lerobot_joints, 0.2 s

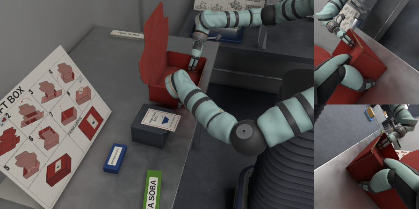R joints 43 42 -33 82 106 -77 -47, 535 -175 821, 20 4 -98, 1 100 5, 5, tips 13 34 104, 18 51 104, 3 52 104. L joints 54 36 -48 81 102 -69 -36, 529 71 820, 14 -4 -99, -1 100 -4, 4, tips 12 -29 104, 17 -45 105, 4 -45 105. Torso joints 245. Base. Camera 366 887 1556, 22 -71 -67, -96 -29 -1
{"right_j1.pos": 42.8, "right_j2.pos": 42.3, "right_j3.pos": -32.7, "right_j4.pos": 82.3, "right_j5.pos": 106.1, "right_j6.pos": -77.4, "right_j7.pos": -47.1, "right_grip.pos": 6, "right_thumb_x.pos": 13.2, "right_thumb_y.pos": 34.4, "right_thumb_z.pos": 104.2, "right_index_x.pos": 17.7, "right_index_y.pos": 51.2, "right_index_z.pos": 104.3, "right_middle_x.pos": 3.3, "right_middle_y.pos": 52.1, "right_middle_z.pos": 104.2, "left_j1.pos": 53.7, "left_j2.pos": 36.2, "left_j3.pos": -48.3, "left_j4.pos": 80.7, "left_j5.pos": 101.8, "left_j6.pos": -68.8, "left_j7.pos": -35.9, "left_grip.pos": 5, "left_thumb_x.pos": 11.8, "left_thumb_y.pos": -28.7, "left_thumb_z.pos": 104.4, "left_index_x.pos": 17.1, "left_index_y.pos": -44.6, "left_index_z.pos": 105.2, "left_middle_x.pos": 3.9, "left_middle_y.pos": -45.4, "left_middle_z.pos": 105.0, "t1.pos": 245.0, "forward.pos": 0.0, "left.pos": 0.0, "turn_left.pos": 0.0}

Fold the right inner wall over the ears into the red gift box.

{"right_j1.pos": 44.3, "right_j2.pos": 41.1, "right_j3.pos": -32.2, "right_j4.pos": 78.3, "right_j5.pos": 107.4, "right_j6.pos": -77.9, "right_j7.pos": -49.8, "right_grip.pos": 0, "right_thumb_x.pos": 14.8, "right_thumb_y.pos": 54.1, "right_thumb_z.pos": 95.1, "right_index_x.pos": 17.2, "right_index_y.pos": 43.7, "right_index_z.pos": 101.2, "right_middle_x.pos": 3.5, "right_middle_y.pos": 48.8, "right_middle_z.pos": 103.1, "left_j1.pos": 55.3, "left_j2.pos": 34.2, "left_j3.pos": -48.0, "left_j4.pos": 76.2, "left_j5.pos": 102.9, "left_j6.pos": -69.4, "left_j7.pos": -38.1, "left_grip.pos": 0, "left_thumb_x.pos": 14.7, "left_thumb_y.pos": -50.4, "left_thumb_z.pos": 96.0, "left_index_x.pos": 16.3, "left_index_y.pos": -30.8, "left_index_z.pos": 98.8, "left_middle_x.pos": 4.0, "left_middle_y.pos": -39.7, "left_middle_z.pos": 102.5, "t1.pos": 245.1, "forward.pos": 0.0, "left.pos": 0.0, "turn_left.pos": 0.0}
